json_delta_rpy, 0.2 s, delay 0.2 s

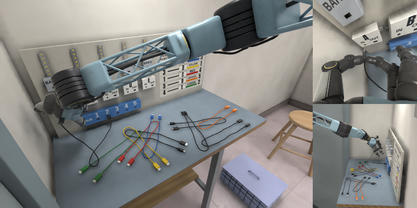R 740 627 170, 65 46 -60, 15 -86 -49, 3, tips 0 -15 159, 30 95 176, 0 11 161, -30 94 176. Camera 147 392 505, 83 -22 -51, -27 -96 -3

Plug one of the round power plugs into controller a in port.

{"arm": {"position": {"x": 3.9, "y": 0.4, "z": -2.7}, "grip": 0.00, "thumb": {"thumb_x": 0.0, "thumb_y": -5.4, "thumb_z": 5.0}, "index": {"index_x": 0.0, "index_y": -5.2, "index_z": 2.1}, "middle": {"middle_x": 0.0, "middle_y": 7.0, "middle_z": 8.0}, "ring": {"ring_x": 0.0, "ring_y": -5.1, "ring_z": 2.1}}}
